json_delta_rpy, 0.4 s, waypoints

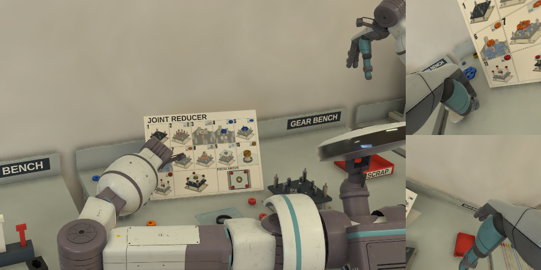R 720 -221 459, 0 0 -100, 100 0 0, 119, tips 21 -13 152, 30 130 154, 6 130 155. L 629 541 49, 3 2 -100, -86 -51 -4, 0, tips 22 -43 153, 24 -72 155, 9 -54 84. Base. Camera -960 575 959, 91 -14 -39, -14 -99 2

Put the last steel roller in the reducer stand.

{"right": {"position": {"x": -0.1, "y": -0.4, "z": 0.0}}, "left": {"position": {"x": -38.9, "y": -13.5, "z": 73.6}, "rotation": {"roll": 0.0, "pitch": 0.1, "yaw": -0.4}, "thumb": {"thumb_x": 0.6, "thumb_y": -5.4, "thumb_z": -1.3}, "index": {"index_x": 0.8, "index_y": 4.9, "index_z": -1.5}, "middle": {"middle_x": 0.0, "middle_y": -0.5, "middle_z": -1.6}}, "base": {"forward": -0.1, "left": 0.2, "turn_left": 0.0}}
